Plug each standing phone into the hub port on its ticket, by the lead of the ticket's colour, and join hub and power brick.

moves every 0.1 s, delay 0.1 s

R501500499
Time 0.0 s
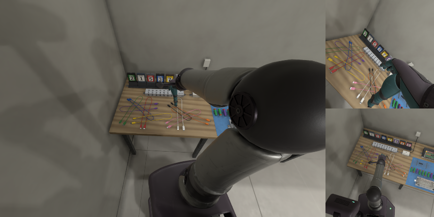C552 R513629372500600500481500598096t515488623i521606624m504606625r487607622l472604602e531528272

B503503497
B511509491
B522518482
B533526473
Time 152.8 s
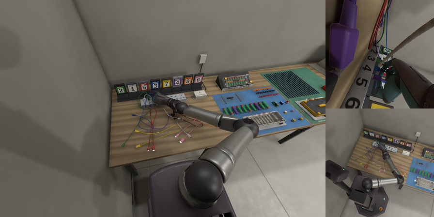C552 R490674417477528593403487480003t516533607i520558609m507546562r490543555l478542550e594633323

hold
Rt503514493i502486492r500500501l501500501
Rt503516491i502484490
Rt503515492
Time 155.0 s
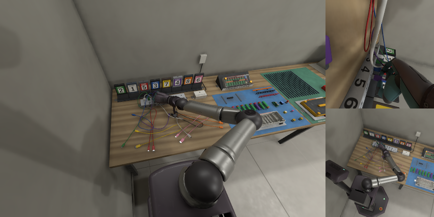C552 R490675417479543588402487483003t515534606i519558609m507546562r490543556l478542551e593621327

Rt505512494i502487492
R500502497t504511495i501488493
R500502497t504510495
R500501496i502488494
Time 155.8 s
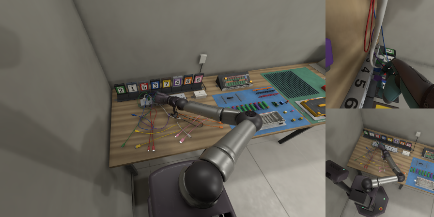C552 R490675416479543588402487483003t515534606i518558609m507546562r490543556l478542551e594623326

hold
Rt505509495
hold
hold
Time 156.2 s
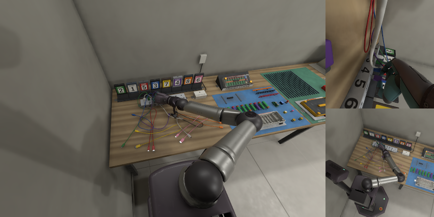C552 R490675416479543588402487483003t515534606i518558609m507546562r490543556l478542551e594623326

R500502499t505515492i503484490m500499501r500500501l500499501
Rt506522487i505478485
R500501499t506523486i505478484
R500501499l501500499
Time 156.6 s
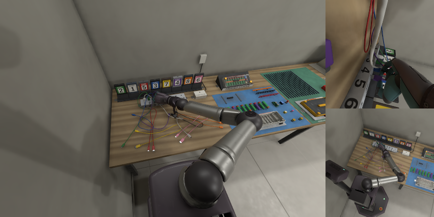C552 R490675416479543588402487483002t515534606i519558609m507545563r490543557l478541552e594623326

R500500500i505478484r500500499
R500499500
R500497500
R499496499
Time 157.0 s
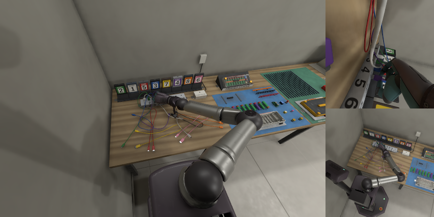C552 R490675416479544587402487483002t515534606i518558608m507545563r490543556l478541551e593621327

R499496499t506521488i505479486m500501499l500501500
Rt505517491i504483489m500501498r499501499
Rt504512494i503487492l500501499
Rt503511495i502488494
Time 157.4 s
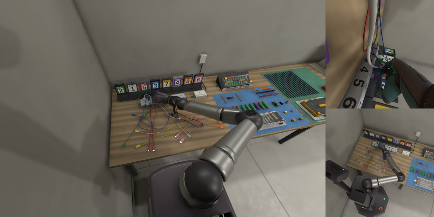C552 R490674416479544587402487483003t517534606i518558609m507546562r490544555l478542551e594622326

hold
Ri503488493m500500501l500499501
hold
R500499500501500501500
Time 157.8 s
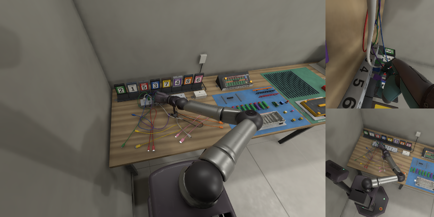C552 R490674416479544587402487483003t517534606i521558609m507546562r489544555l478542550e594621326

R500499501503500501500
R501499502506500501500
R501499502508500501500
R501499502508500502500
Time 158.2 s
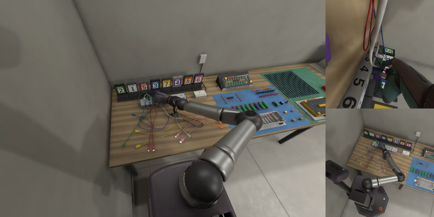C552 R490674417478540589402487482003t516534606i524558609m507546562r489544555l477542551e594622326

R501499502507500502500
Rt502512494i497487492r500499501
Rt503515493i498485491
Rt503517491i497484489
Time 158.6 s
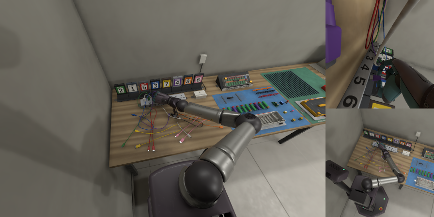C552 R490673417478534591403487481002t515534606i525557609m507546562r490543556l477542551e594626325

Rt505518489i499482487
Rt505518490
Rt504513493i503485491m500500499r500501499l501501499
Rt503511495i503488493
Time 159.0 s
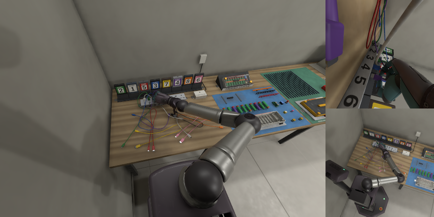C552 R490673418478533592403487481003t516534606i518558609m507546562r490543556l478542551e594626325

hold
R499500500500500501500i501487493m500500501
R499504501499500502500t503512494l500499501
R498501502500500504500t504514493i498485491
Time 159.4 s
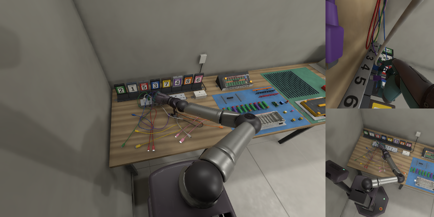C552 R490673418477533591403485481003t516534606i519558609m507546562r490544555l478542550e594626326

R499502501499500505500
R500502500t502511495i503487493
R500502499
R500502498i501487492
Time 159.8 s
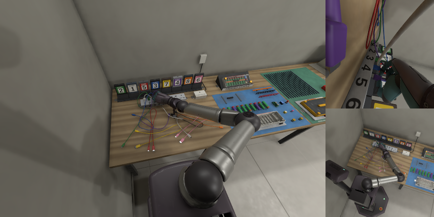C552 R490673418476533591404481481003t516534606i523558609m507546563r490544555l478542551e593624327

R501505496t503513493i498486491
R502505496t504516492i499484489
R502501495t505518490i503481487
R502501495t505520489i504480486
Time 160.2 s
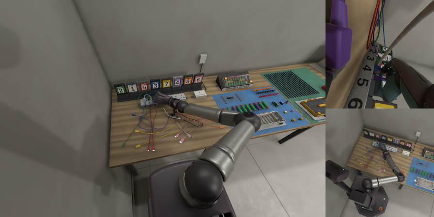C552 R490674417476533591404481481003t515534606i518558609m507546563r490544555l478542551e593625326

R502501496t505522487i505478484
Rt506523486i505477483
hold
hold
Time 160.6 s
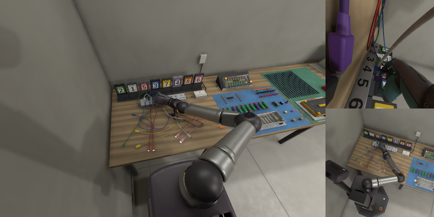C552 R491674417476533591404481481002t514534606i519558609m507546563r490544555l478542551e594625326

R500500498
R499501498500500498500
R498501498
R497501498501500497500
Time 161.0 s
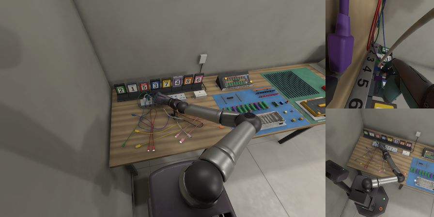C552 R490675417476533591404482481002t514534606i519558609m507546563r490544555l478542551e594625325

R497501498501500497500
R497501498501500497500
hold
hold
